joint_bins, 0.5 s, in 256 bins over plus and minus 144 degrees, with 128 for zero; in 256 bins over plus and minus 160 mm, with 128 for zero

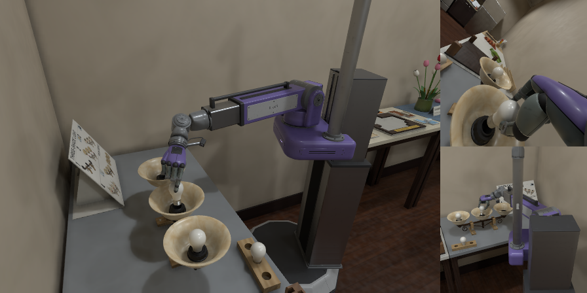R joints -28 86 104 57 -61 -86, 569 454 220, 13 38 -91, -7 92 38, 22, tips 17 13 123, 16 68 123, 7 33 70, -8 29 64, -17 31 57. Torso joints 703. Base. Camera 447 1177 726, -2 -90 -44, -100 2 1

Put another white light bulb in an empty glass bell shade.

126 129 131 122 129 132 19 127 128 127 128 130 128 128 128 128 128 128 128 128 128 128 128 128 128 128
